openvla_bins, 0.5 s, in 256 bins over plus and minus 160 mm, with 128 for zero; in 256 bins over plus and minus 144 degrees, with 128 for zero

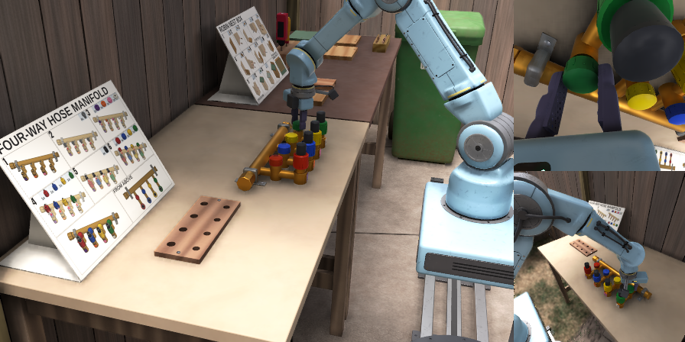R 129 -134 1642, -1 90 45, 46 40 -79, 33. Camera 662, 0 -90 -44

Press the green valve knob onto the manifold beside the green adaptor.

128 141 134 128 128 128 79
